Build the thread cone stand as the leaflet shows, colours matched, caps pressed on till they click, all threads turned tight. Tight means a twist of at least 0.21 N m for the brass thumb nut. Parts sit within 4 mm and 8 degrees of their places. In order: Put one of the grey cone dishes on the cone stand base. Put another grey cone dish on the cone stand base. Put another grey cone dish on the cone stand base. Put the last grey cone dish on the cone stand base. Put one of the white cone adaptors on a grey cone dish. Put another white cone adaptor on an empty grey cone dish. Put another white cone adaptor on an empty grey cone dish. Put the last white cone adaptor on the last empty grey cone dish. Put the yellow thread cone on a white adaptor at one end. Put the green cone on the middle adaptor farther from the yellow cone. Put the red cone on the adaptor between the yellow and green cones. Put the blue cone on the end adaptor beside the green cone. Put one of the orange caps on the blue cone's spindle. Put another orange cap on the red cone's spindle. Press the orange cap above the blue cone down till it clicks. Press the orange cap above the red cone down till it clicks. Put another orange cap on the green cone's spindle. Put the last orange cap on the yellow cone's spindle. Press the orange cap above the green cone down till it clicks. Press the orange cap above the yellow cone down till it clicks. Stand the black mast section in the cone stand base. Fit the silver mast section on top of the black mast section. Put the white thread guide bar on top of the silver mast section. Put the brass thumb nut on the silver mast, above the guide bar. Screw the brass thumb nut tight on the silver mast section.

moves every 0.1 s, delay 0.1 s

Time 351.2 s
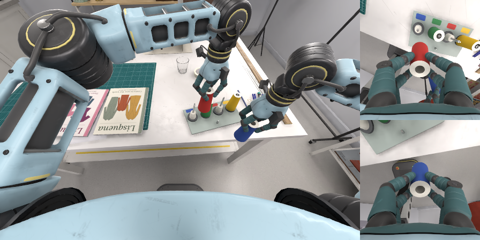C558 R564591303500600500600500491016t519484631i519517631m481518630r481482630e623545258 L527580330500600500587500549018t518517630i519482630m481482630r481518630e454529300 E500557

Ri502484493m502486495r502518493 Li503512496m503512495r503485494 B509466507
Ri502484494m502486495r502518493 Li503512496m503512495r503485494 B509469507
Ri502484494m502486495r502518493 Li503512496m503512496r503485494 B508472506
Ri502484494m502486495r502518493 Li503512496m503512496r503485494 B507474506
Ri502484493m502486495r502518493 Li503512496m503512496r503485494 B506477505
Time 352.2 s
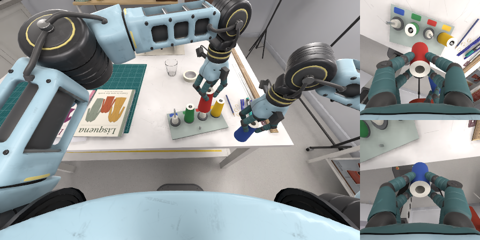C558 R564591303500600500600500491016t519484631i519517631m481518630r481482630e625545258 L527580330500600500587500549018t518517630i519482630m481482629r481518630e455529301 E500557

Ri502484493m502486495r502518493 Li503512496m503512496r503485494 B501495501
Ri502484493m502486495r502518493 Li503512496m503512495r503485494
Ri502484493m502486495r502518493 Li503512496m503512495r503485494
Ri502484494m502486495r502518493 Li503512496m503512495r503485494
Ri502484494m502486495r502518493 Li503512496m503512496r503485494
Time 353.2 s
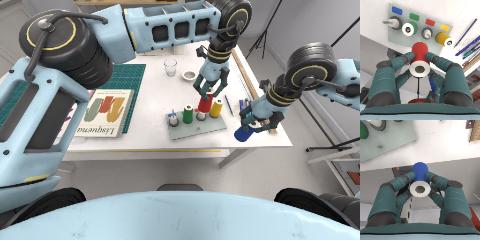C558 R564591303500600500600500491016t519484631i519517631m481518630r481482630e625545258 L528580330500600500587500549018t518517630i519482630m481482630r481518630e456529301 E500557

Ri502484494m502486495r502518493 Li503512496m503512496r503485494
Ri502484493m502486494r502518492 Li503512496m503512496r503485494
Ri502484493m502485494r502518492 Li503512496m503512496r503485494
Ri502484493m502486495r502518493 Li503512496m503512495r503485494
Ri502484494m502486495r502518493 L499498500i503512496m503512495r503485494
Ri502484494m502486495r502518493 L500493506i503512496m503512495r503485494
Ri502484494m502486495r502518493 L503491515500499500500i503512496m503512496r503485494
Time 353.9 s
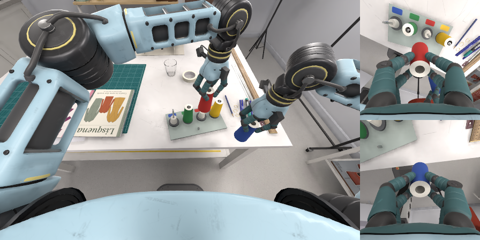C558 R564591303500600500600500491016t519484631i519517631m481518630r481482630e626545258 L528580330500600500587500549018t518517630i519482630m481482629r481518630e457529301 E500557

Ri502484493m502486495r502518493 L506494529i503512496m503512496r503485494
Ri502484493m502486495r502518493 L508501535500498500500i503512496m503512496r503485494
Ri502484493m502486495r502518493 L505511528i503512496m503512495r503485494
Ri502484494m502486495r502518493 L502515516i503512496m503512495r503485494
Ri502484494m502486495r502518493 L500512505i503512496m503512495r503485494
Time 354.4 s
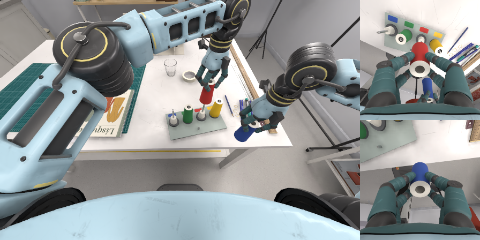C558 R564591303500600500600500491016t519484631i519517630m481518630r481482630e625545258 L530580341499600499586501550018t518517630i519482630m481482630r481518630e466532298 E500557

Ri502484494m502486495r502518493 Li503512496m503512496r503485494
Ri502484493m502486495r502518493 Li503512496m503512496r503485494
Ri502484493m502486495r502518493 Li503512496m503512496r503485494
Ri502484493m502486495r502518493 Li503512496m503512495r503485494
Ri502484494m502486495r502518493 L498500499i503512496m503512495r503485494
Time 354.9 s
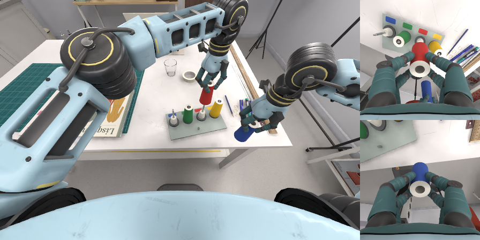C558 R564591303500600500600500491016t519484631i519517630m481518630r481482630e626545258 L531583342500600500586500550018t518517630i519482630m481482630r481518630e468534299 E500557

Ri502484494m502486495r502518493 L498508498i503512496m503512495r503485494
Ri502484494m502486495r502518493 L498520498i503512496m503512496r503485494
Ri502484493m502486495r502518493 L499534498i503512496m503512496r503485494
Ri502484493m502486495r502518493 L499543498i503512496m503512496r503485494
Ri502484493m502486495r502518493 L500543498i503512496m503512495r503485494
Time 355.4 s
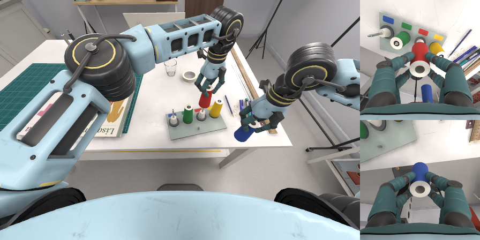C558 R564591303500600500600500491016t519484631i519517631m481518630r481482630e626545258 L531590342500600500586500550018t518517630i519482630m481482630r481518630e467536300 E500557

Ri502484494m502486495r502518493 L500537498i503512496m503512495r503485494
Ri502484494m502486495r502518493 L499530498i503512496m503512495r503485494
Ri502484494m502486495r502518493 L499524498i503512496m503512496r503485494
Ri502484493m502486495r502518493 L498522498i503512496m503512496r503485494
Ri502484493m502486495r502518493 L498522498i503512496m503512496r503485494
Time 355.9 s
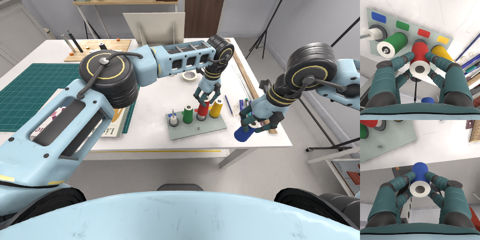C558 R564591302500600500600500491016t519484631i519517631m481518630r481482630e626545258 L531605342500600500586500550018t518517630i519482630m481482630r481518630e466543301 E500557

Ri502484493m502485495r502518493 L499521499i503512496m503512495r503485494
Ri502484494m502485495r502518493 L499520499t500496499i502511496m502511496r502486495
Ri502484494m502485495r502518493 L499514499t500498499i501505498m501505498r501494498
Ri502484493m502485494r502518492 Lt500501500i500499500m500499500r500501500
Ri502484493m502485494r502518493 Lt500503500i500497500m500497500r500503500
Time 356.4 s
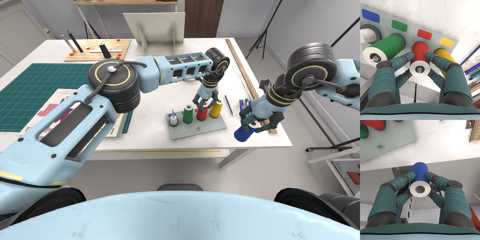C558 R564591302500600500600500491016t519484631i519517631m481518630r481482630e625545258 L531614342500600500586500550019t518517630i519482630m481482630r481519630e467548301 E500557

Ri502484493m502485494r502518493 Lt500504500i500496500m500496500r500504500
Ri502484493m502486494r502518492
Ri502484493m502486494r502518492
Ri502484494m502486495r502518493 Lt500502501i500498501m500498501r500502501
Ri502484494m502486495r502518493 Lt500503501i500498501m500498501
Ri502484494m502486495r502518493 Lm500498501
Ri502484494m502485495r502518493 Li500499500r500501500
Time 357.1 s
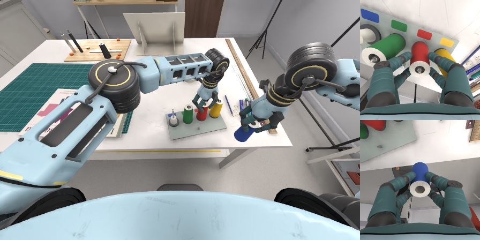C558 R564591303500600500600500491016t519484631i519517631m481518630r481482630e626545258 L531614342500600500586500550031t518524631i519476631m481476631r481524631e467548301 E500557

Ri502484494m502485495r502518493 Li500499500
Ri502484493m502485494r502518492 Lt500501500m500499500
Ri502484493m502485494r502518493
Ri502484493m502485494r502518493
Ri502484494m502485495r502518493 L499496498
Ri502484494m502486495r502518493 L499486498
Ri502484493m502486494r502518492 L498471498
Ri502484493m502485494r502518493 L494454497
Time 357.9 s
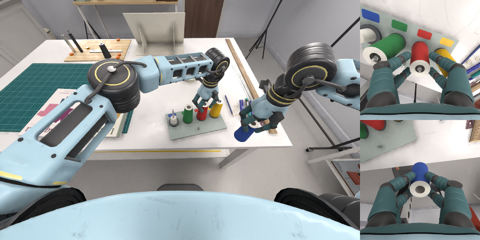C558 R564591303500600500600500491016t519484631i519517631m481518630r481482630e626545258 L531612342500600500586500550033t518525631i519475631m481475631r481525631e466548301 E500557

R497496499i502484493m502485494r502518493 L486444493500495501500t500502500i500498500m500498500r500502500
R491487502i502484494m502486495r502518493 L469448485500481500500
R480480507i502484494m502486495r502518493 L452460478500465500500
R460482516i502484494m502486495r502518493 L437477472500455500500
R441488524i502484493m502485494r502518492 L429490469499450500500e424478497
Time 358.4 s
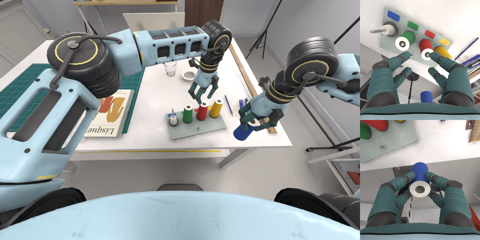C558 R562588304500600500600500491016t519484631i519517631m481518630r481482630e624543262 L523593339500600501576500565037t518527631i519474631m481474631r481526631e454536303 E500557

R430494529500499500500i502484493m502485494r502518492 L426497467499449500500e424482490
R427496530i502484493m502485494r502518492 L425500467498449500500e426485483
R426496530501499500500i502484494m502485495r502518493 L426500466498449500500
R426496529i502484494m502485495r502518493 L426500465498449500500
R425496530i502484494m502485495r502518493e431490542 L426500465499449500500
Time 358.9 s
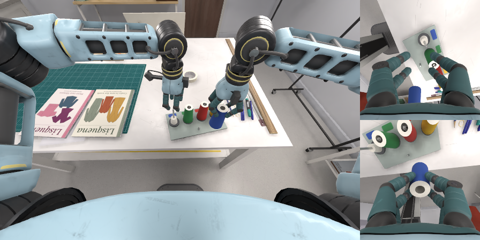C558 R536585315501600499600499492016t519484631i519517630m481518630r481482630e606537287 L494591326500600501514499599037t518527631i519473631m481473631r481527631e422528298 E500557

R426496530i502484493m502485494r502518493e429492534 L426500466499449500500
R427496530501499501500i502484493m502485494r502518493e427494527 L426501466499449501500
R432497528i502484493m502485494r502518493 L427501466498449501500
R443497523i502484493m502485494r502518493 L429501466498449500500
R458498517i502484493m502485494r502518493 L433500468499452500500
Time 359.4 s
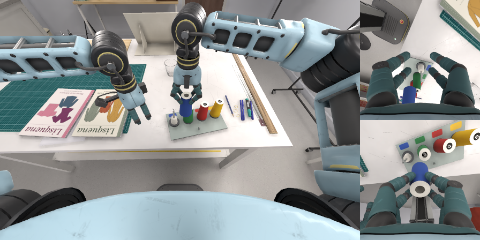C558 R505583328501600499600499493016t519484631i519517630m481518630r481481630e576533301 L463591312500600502443499582037t518527631i519473631m481473631r481527631e394529279 E500557

R477498510502500501500i502484494m502485495r502518493 L445500473499460501500
R491499504i502484494m502485495r502518493 L460500479499471501500
Ri502484493m502485494r502518492 L478500488498483501500
Ri502484493m502485494r502518493 L491500494499492501500
Ri502484493m502485494r502518493 L498500498499497501500
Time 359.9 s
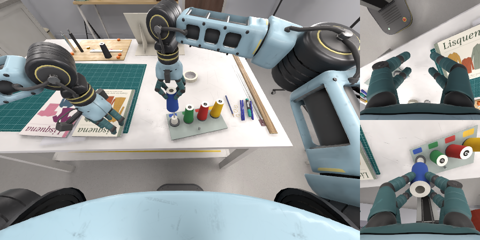C558 R494583333501600500600499493016t519484631i519517631m481518631r481481630e565534303 L441591303501600501409500542037t518527631i519473631m481473631r481527631e379539258 E500557

Ri502484494m502485494r502518493
Ri502484494m502485494r502518493
Ri502484494m502485494r502518493
Ri502484493m502485494r502518493
R502499499i502484493m502485494r502518493 L502500499
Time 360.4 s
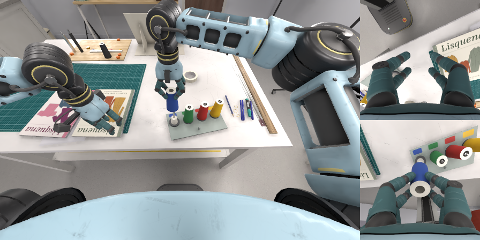C558 R494583333500600500600500493016t519484631i519517631m481517630r481481630e565533303 L440591302500600500408500540037t518527631i519473631m481473631r481527631e379539257 E500557

R503499499i502484493m502485494r502518493 L503500499
Ri502484494m502485494r502518493
Ri502485494m502485494r502518493
Ri502485494m502485494r502518493
Ri502484494m502485494r502518493
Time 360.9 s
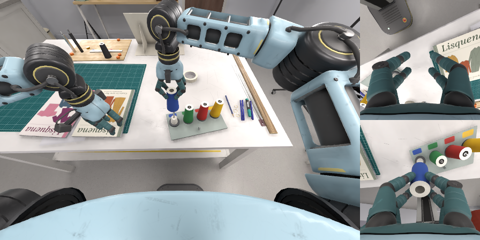C558 R495583333500600500600500493016t519484631i519517630m481517630r481481630e565533303 L441591302500600500408500540037t518527631i519473631m481473631r481527631e379539258 E500557

Ri502484494m502485494r502518493
Ri502484494m502485494r502518493
R502500499i502484494m502485494r502518493
R503501500i502484494m502485494r502518493
R503509500i502484493m502485494r502518493
R502520499i502484493m502485494r502518493
R501532499i502484494m502485494r502518493
R501541499i502485494m502485494r502518493
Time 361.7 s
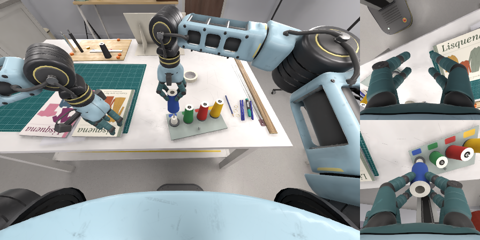C558 R495587334500600500600500493016t519484631i519517630m481517630r481481630e565535304 L441591302500600500408500540037t518527631i519473631m481473631r481527631e379539258 E500557

R502542499i502485494m502485494r502518493
R502537498i502484494m502485494r502518493
R501529498i502484494m502485494r502518493
R501524499i502485494m502485494r502518493
R501522499i502484494m502485494r502518493
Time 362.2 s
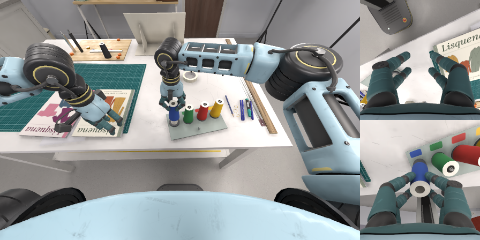C558 R495603334501600500600499493016t519484631i519517631m481517630r481481630e566542305 L441591302500600500408500540037t518527631i519473631m481473631r481527631e379539257 E500557

R501522499i502484494m502485494r502518493
R501521499i502484494m502485494r502518493
R501519498t499507498i502485494m502486494r502517493
R501514499t500503499i501493497m501493497r501508497
Rt500499500i500501500m500501500r500499500
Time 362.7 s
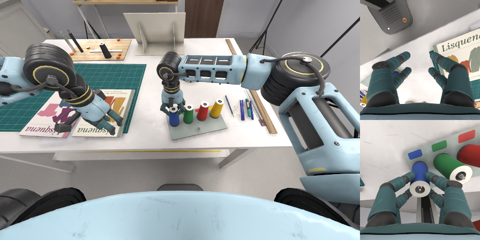C558 R495612334501600500600499493016t519484631i519517631m481518630r481481630e565546305 L441591302500600500408500540037t518527631i519473631m481473631r481527631e379539257 E500557

Rt500498500i500502500m500502500r500498500
Rt500496500i500504500m500504500r500496500
Rt500492500i500506500m500507500r500494500
Rt500492500i500507500m500507500r500493500
Rt500495500i500504500m500504500r500498500
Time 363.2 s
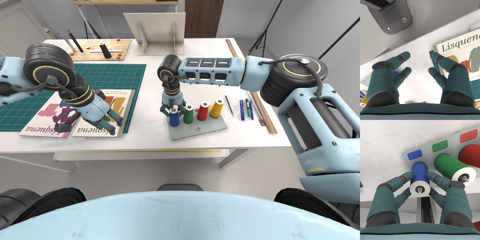C558 R495614334500600500600500493028t519478631i519522631m481523630r481476631e565547305 L441591302500600500408500540037t518527631i519473631m481473631r481527631e379539258 E500557

Rt500499500m500501500
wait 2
R501487499 L501488503500498500500
R502474499t500498500i500501500m500501500r500499500 L501477511500496500500
R507458502500504500500 L499471531500489500500e511479517
R513450506500511500500 L498473550500483500500
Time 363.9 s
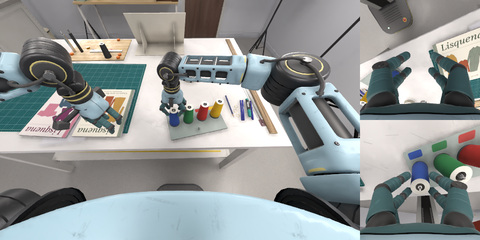C558 R495610334500600500600500493034t519475631i519525631m481526631r481475631e566546305 L441588304500600500408500538037t518527631i519473631m481473631r481527631e380538258 E500557

R519456510499528500500i500501500 L496475564500478500500
R523468513499545500500 L496476569501476500500
R528481515499557500500e514486496 L495477571501475501500
R531487517500562500500 L495477571502475501500
R534490518500563500500 L496477571502475501500
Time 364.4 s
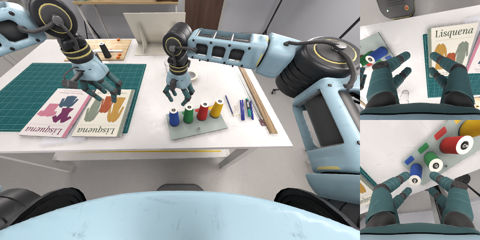C558 R502594338500600500587500451037t519473631i519526631m481526631r481474631e571538303 L439577329500600499400500510037t518527631i519473631m481473631r481527631e388528272 E500557

R535491519500563500500 L496476571502476500500
R535492518500563500500 L496477570502476500500
R535492519500563500500 L496478567502476500500
R535492519500564500500 L496482557502480501500
R534491519500564500500 L497486543502485501500
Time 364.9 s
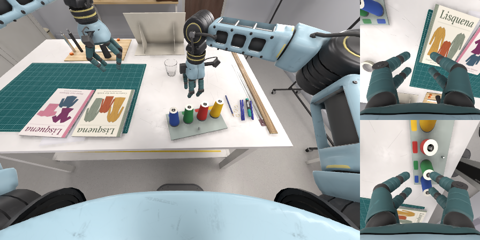C558 R518590347500600500504500400037t519473631i519526631m481527631r481474631e580534301 L436567361501600499404500471037t518527631i519473631m481473631r481527631e412524292 E500557

R534492518500563500500 L499491525502491501500
R533492517500561499500
R528493515500552499500
R521494511500540499500
R513497506500524500500
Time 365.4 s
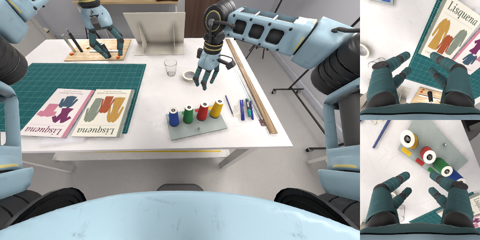C558 R530587354499600500431499428037t519473631i519526631m481527631r481474631e584533299 L436564370500600500408500461037t518527631i519473631m481473631r481527631e421524296 E500557

R506498502
R502499500500504500500
hold
hold
hold
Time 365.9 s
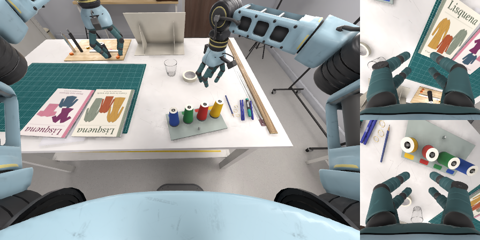C558 R533587356500600499417499445037t519473631i519526631m481527631r481474631e584533299 L436564370500600500408500461037t518527631i519473631m481473631r481527631e421524296 E500557

hold
hold
R499500498 L500500497
hold
hold
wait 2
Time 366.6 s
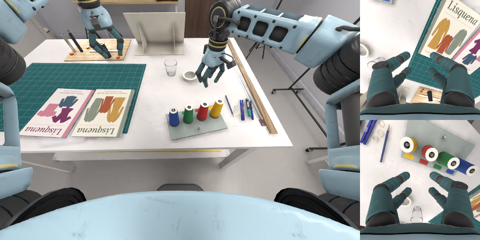C558 R533587356500600499417499445037t519473631i519526631m481527631r481474631e584533299 L435564370500600500408500461037t518527631i519473631m481473631r481527631e420524296 E500557

hold
B499502499
B498504499
B497508498
B496511497
R499499499 B495515495
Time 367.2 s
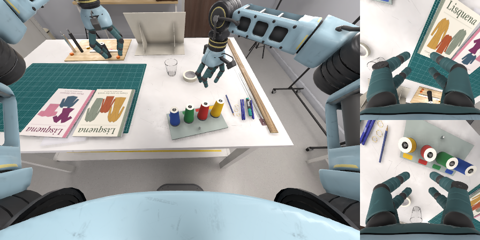C558 R533587356499600499417499445037t519473631i519526631m481527631r481474631e584533299 L435564370499600500408500461037t518527631i519473631m481473631r481527631e420524296 E500557

B494518494
L499500498 B492521493
B491523492
B490527491
B489530490
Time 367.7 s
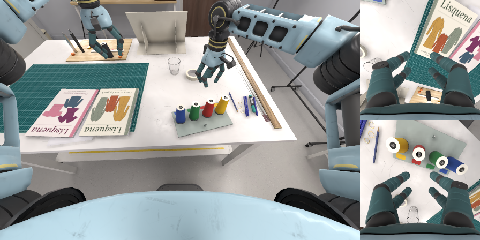C558 R533587356500600499417499445037t519473631i519526631m481527631r481474631e585533299 L435564370500600500408500461037t518527631i519473631m481473631r481527631e421524296 E500557

B488533489
B487536489
B486539488
B485541487
B484544485
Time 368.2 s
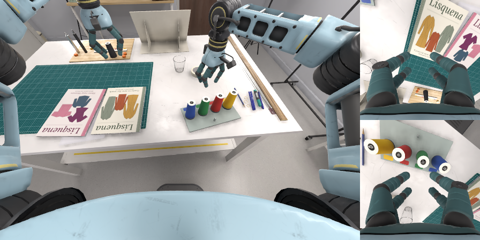C558 R533587356500600499417499445037t519473631i519526631m481527631r481474631e586533300 L435564370500600500408500461037t518527631i519473631m481473631r481527631e422524296 E500557

B483547485
B482550484
B481552483
B480554482
B480556482
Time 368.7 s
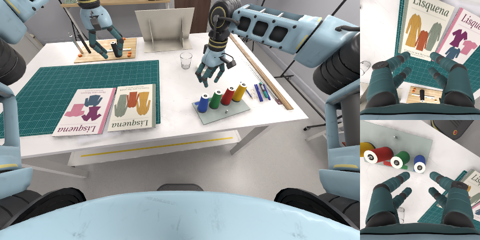C558 R533587356500600499417499445037t519473631i519526631m481527631r481474631e586533300 L435564370500600500408500461037t518527631i519473631m481473631r481527631e422524296 E500557

B479558482
B479560481
B478562480
B477564479
B476566479
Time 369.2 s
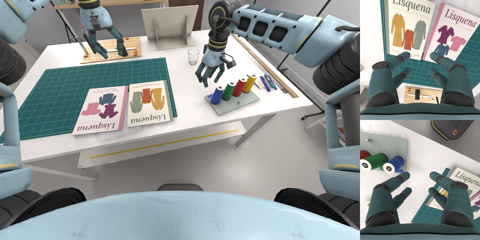C558 R533587356500600499417499445037t519473631i519526631m481527631r481474631e587533301 L435564370500600500408500461037t518527631i519473631m481473631r481527631e423524296 E500557

B476567478
B476568478
B476569478
B475571477
B475572477
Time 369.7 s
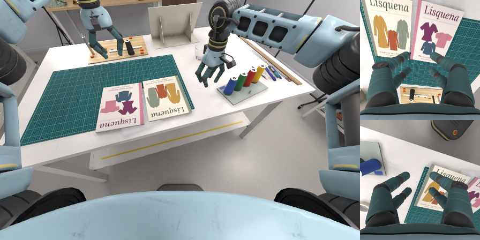C558 R533587356500600499417499445037t519473631i519526631m481527631r481474631e587533301 L435564370500600500408500461037t518527631i519473631m481473631r481527631e423524297 E500557

B474572477
B474572477
B474573476
B474574476
B474574476
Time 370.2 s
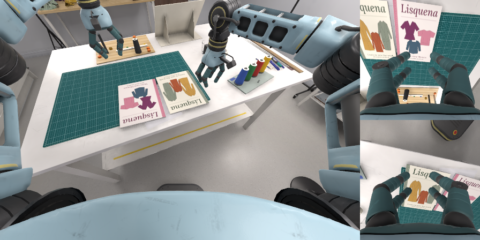C558 R533587356500600500417499445037t519473631i519526631m481527631r481474631e587533301 L435564370500600500408500461037t518527631i519473631m481473631r481527631e423524297 E500557

B474574476
B474573476
B474573476
B475573477
B475572477
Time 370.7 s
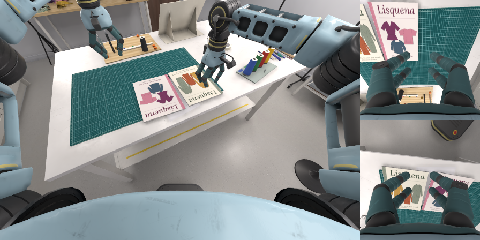C558 R533587356500600499417499445037t519473631i519526631m481527631r481474631e587533301 L435564370500600500408500461037t518527631i519473631m481473631r481527631e423524297 E500557

B475571477
B475571477
B475570478
B475568478
B476567478
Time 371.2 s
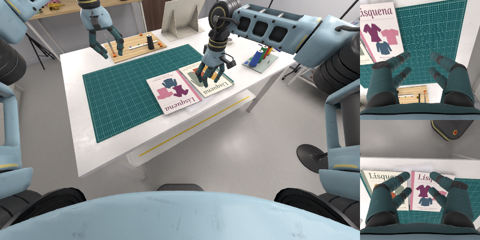C558 R533587356500600499417499445037t519473631i519526631m481527631r481474631e587533301 L435564370500600500408500461037t518527631i519473631m481473631r481527631e423524297 E500557

B477566478
B477564479
B478562480
B478561481
B479559481
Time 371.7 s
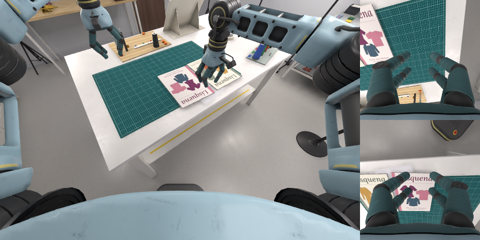C558 R533587356500600499417499445037t519473631i519526631m481527631r481474631e587533301 L435564370500600500408500461037t518527631i519473631m481473631r481527631e423524297 E500557

B480556482
B481554482
B481552483
B482550484
B483547485
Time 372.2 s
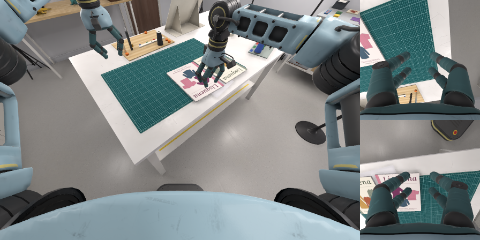C558 R533587356500600499417499445037t519473631i519526631m481527631r481474631e586533300 L435564370500600500408500461037t518527631i519473631m481473631r481527631e423524296 E500557

B484545486
B484542486
B485539487
B487536488
B488534489
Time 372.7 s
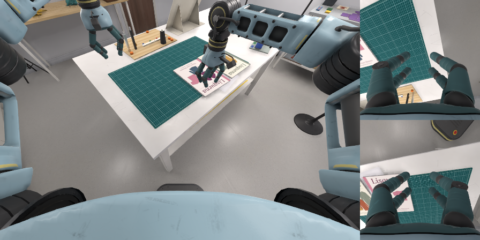C558 R533587356500600499417500445037t519473631i519526631m481527631r481474631e586533300 L435564370500600500408500461037t518527631i519473631m481473631r481527631e422524296 E500557

B489531490
B490527491
B491524493
B492521493
B493518494
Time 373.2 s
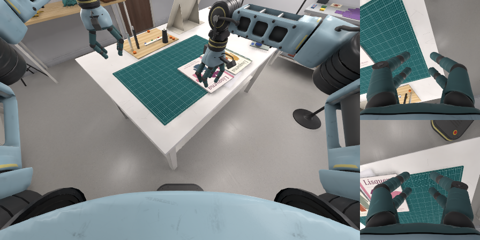C558 R533587356500600499417500445037t519473631i519526631m481527631r481474631e585533299 L435564370500600500408500461037t518527631i519473631m481473631r481527631e422524296 E500557

B495515495
B496512497
B497508497
B498505498
hold
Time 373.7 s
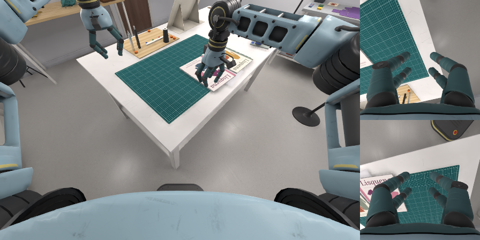C558 R533587356500600499417500445037t519473631i519526631m481527631r481474631e585533299 L435564370500600500408500461037t518527631i519473631m481473631r481527631e421524296 E500557

B500502500
B501504499
B502508497
B502511496
B503514495
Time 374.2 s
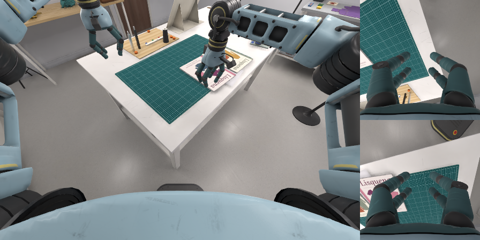C558 R533587356499600499417499445037t519473631i519526631m481527631r481474631e584533299 L435564370499600500408500461037t518527631i519473631m481473631r481527631e420524296 E500557

B504517495
B504521493
B504524492
B505526491
B507529491
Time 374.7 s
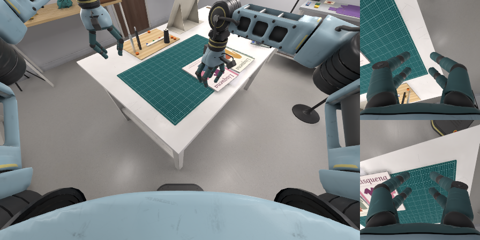C558 R533587356500600499417499445037t519473631i519526631m481527631r481474631e585533299 L435564370500600500408500461037t518527631i519473631m481473631r481527631e421524295 E500557

B507532490
B508535489
B508537487
B509540486
B509543486
